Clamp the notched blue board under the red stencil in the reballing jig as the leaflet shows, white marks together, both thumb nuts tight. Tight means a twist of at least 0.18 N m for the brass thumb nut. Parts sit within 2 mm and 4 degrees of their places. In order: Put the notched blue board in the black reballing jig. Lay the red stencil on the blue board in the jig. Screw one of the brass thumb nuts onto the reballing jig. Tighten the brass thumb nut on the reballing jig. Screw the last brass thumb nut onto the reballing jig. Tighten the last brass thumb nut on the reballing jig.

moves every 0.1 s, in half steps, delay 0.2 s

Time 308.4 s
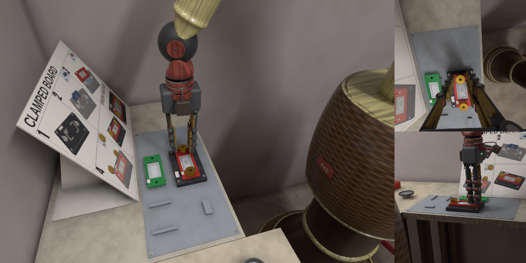C539 R488614372500600500595500530033e549459371

R502496500500396500500
R502496500500434500500
R502498500500474500500
Re484496497
R502496500500502500488
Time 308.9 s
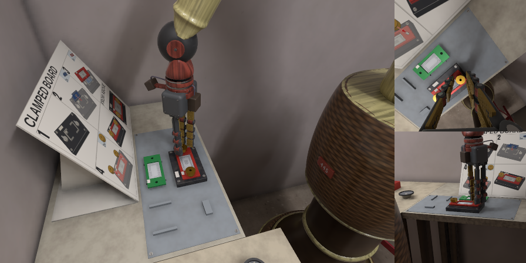C539 R488614372500600500537500593033e549459371

R502496500500502500500
hold
hold
hold
R502498500500500500494
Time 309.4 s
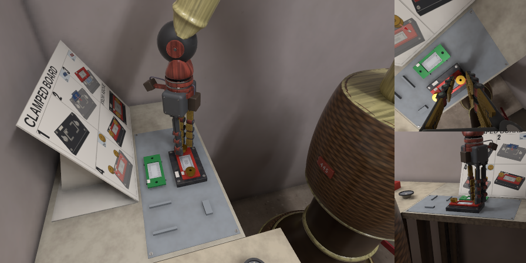C539 R488614372500600500535500594028e548458371

R502498500500508500500
R502498500500546500500
R502498500500586500500
R504498500500606500500
R504498498500610500500
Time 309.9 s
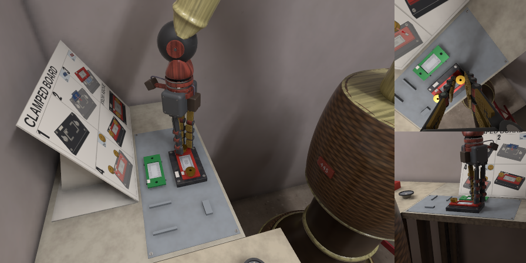C539 R488614372500600500547500588024e548458371

R504498498500612500500
R504498498500612500500
R504498498500612500500
R504498498500612500500
R504498498500612502500
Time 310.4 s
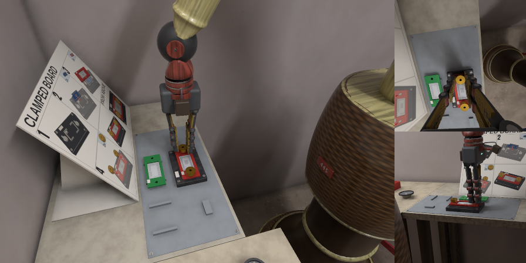C539 R488614373500600500600500508023e549458371

R504496498500612502500
R504496498498612500500
R502496498498612500500
R502496498500612500500
R502496496500612500500
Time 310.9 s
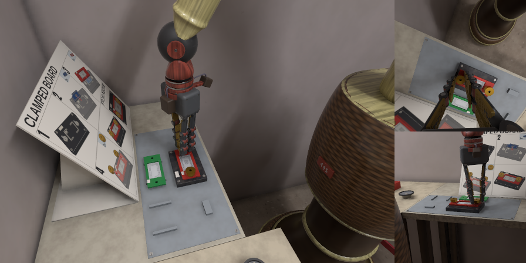C539 R488614373500600501558500419023e549458371

R502496496500610502500
R502496498500610502500
R502496498498612502500
R502496498498612500500
R502496498498612500500
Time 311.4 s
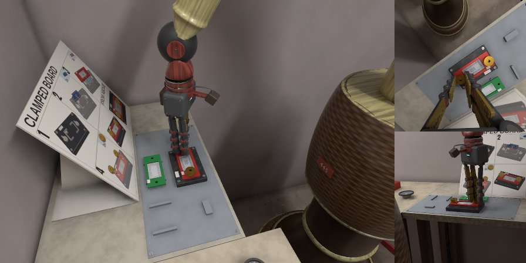C539 R489614373500600501461501408023e549458370

R500496498500612502500
R500496498500612502500
R500496498500612502500
R500496498500612502500
R500496498500612502500
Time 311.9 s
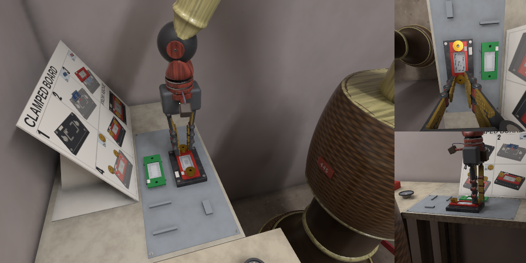C539 R489614373500600500401501486023e549458371

R502496498500612502500
R502496500500612502500
R502496500500610502500
R502496500500604500500
R502496500500566500500
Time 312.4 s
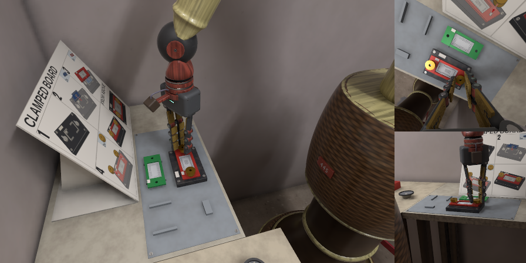C539 R488614372500600500437500577023e549458371

R502496500500524500500
R502496500500504500500
hold
hold
hold
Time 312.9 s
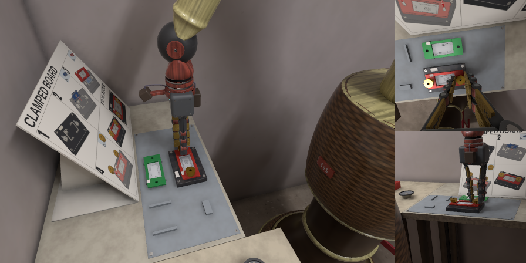C539 R488614372500600500481500598023e549459371

hold
hold
hold
R502494502
hold
hold
R502494502500500500510
R502494502500500500509
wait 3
R502496500
hold
Re486498501
R502496500500476500500
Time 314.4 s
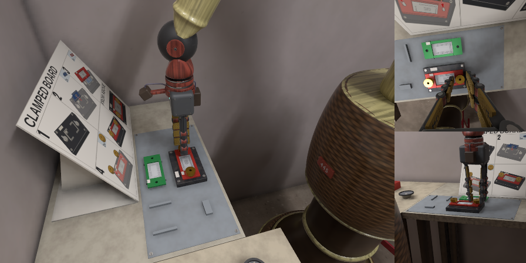C539 R488614373500600500481500598033e549458371

R504498500500432500500
R504498500500400500500
R502496500500390500500
R502496500500388500500
R502496500500388500500
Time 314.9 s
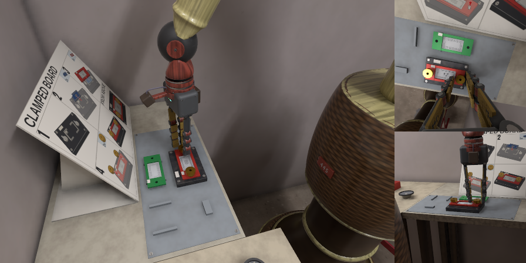C539 R489614373500600500443500582033e548458371

R502498500500388500500
R502498500500388500500
R502498500500388500500
R502496500500390500500
R502496500500390500500
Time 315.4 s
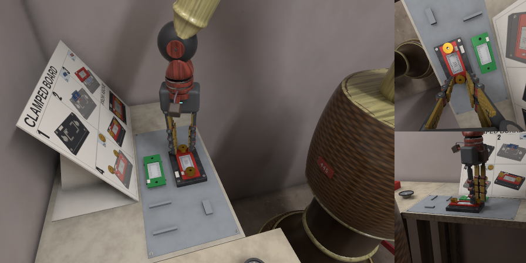C539 R488614373500600500400500493033e548458371

R502496500500388498500
R502498500500388498500
R502498500500388500500
R502496500500388502500
R502496500500388500500
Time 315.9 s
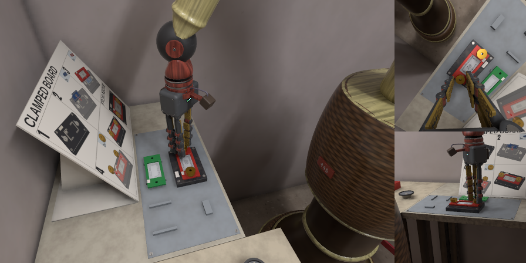C539 R488614373501600500454500411033e548458371

R504496500502390500500
R502498500500390500500
R502496500500388500500
R502498500500388500500
R502496500500388500500
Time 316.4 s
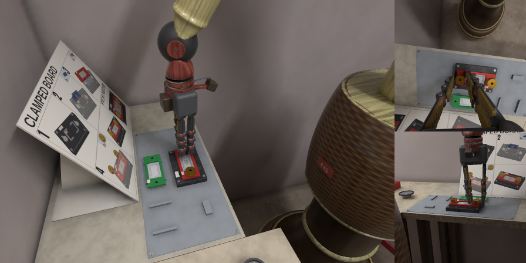C539 R489614373500600500551500414033e548458371

R502496500500388500500
R502496500500388500500
R502498500500388500500
R502498500500388500500
R502496500500390500500
